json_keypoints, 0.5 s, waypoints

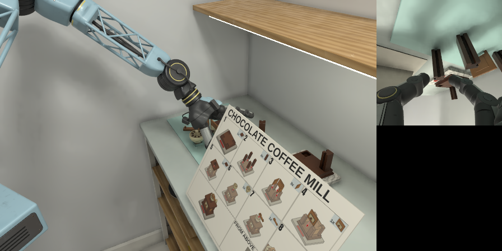R 682 -325 891, 9 -63 -77, 99 -4 15, 36, tips 0 -31 176, 30 124 157, 0 29 178, -30 124 157. Base. Camera -18 -640 1438, 71 47 -52, 51 -85 -8
{"arm": {"points": [670.7, -250.0, 983.9, 653.9, -324.0, 886.7, 709.7, -326.3, 895.3], "thumb": [0.0, -31.1, 176.1], "index": [30.3, 124.4, 156.9], "middle": [0.0, 28.7, 178.1], "ring": [-30.3, 124.4, 156.9]}, "base": [0.0, 0.0, 0.000]}

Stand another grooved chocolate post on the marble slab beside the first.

{"arm": {"points": [670.1, -249.9, 968.1, 655.2, -323.8, 871.0, 708.2, -325.9, 879.2], "thumb": [0.0, -29.1, 176.1], "index": [30.3, 124.4, 157.6], "middle": [0.0, 26.7, 178.1], "ring": [-30.3, 124.4, 157.6]}, "base": [-0.2, 0.0, 0.000]}
